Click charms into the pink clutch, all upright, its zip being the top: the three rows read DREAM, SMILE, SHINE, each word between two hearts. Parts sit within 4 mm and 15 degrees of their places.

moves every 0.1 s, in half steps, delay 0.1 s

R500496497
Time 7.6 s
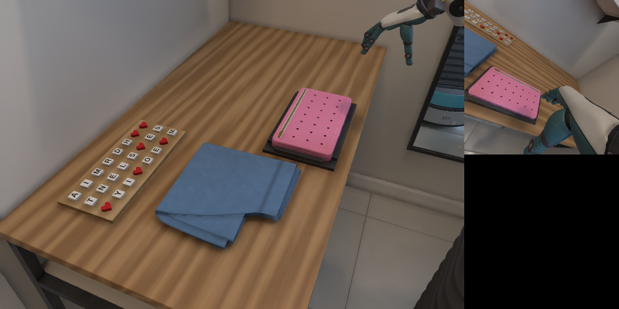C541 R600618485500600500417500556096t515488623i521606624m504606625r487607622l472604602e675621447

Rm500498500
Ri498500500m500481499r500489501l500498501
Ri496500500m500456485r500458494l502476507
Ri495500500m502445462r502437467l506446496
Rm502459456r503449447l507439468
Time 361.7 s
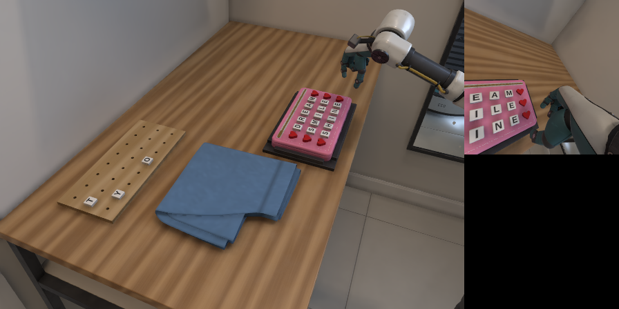C541 R586645504500600501466499594030t515515624i515579626m506543574r490540566l479539560e653626431

hold
hold
hold
hold
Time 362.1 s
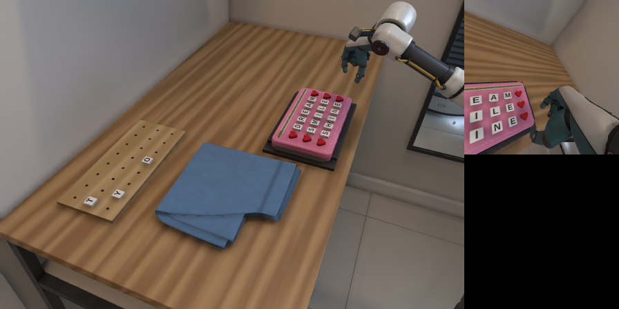C541 R586642504500600500466500594030t515515624i515578626m506543574r490540566l479539560e651626431

hold
hold
hold
hold
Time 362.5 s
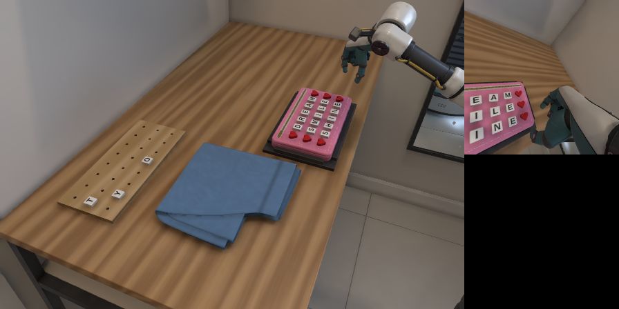C541 R586642504500600500466499594030t515515624i515578626m506543574r490540566l479539560e651626431

hold
hold
hold
hold
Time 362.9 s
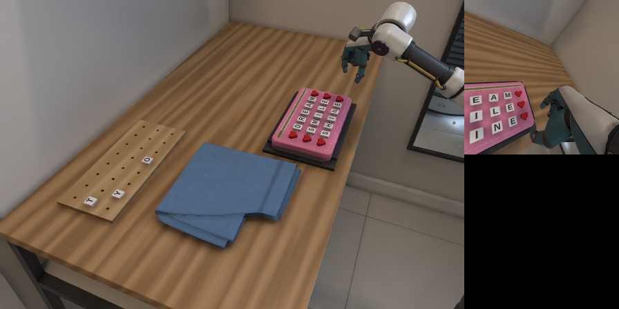C541 R586642504500600500466499594030t515515624i515578626m506543574r490540566l479539560e651626431

done
